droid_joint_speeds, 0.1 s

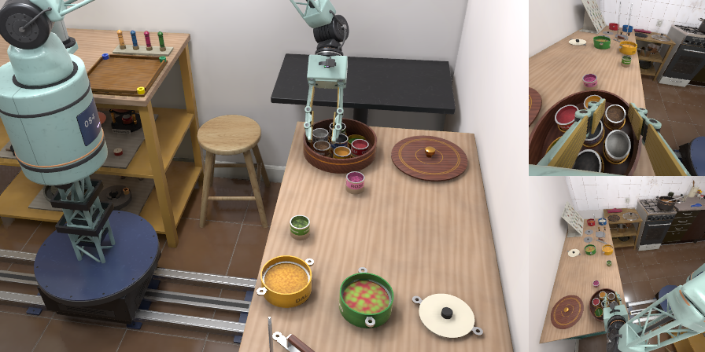R joints -17 64 83 -54 66 -35, 892 10 85, 1 -77 -64, -100 -2 0, 58. Torso joints 216. Camera 1015 -1374 1050, -17 76 -63, 98 19 -4

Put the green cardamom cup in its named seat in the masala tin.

[0.11, -0.32, 0.60, -0.59, -0.40, 0.08, 0.62, 0.000]
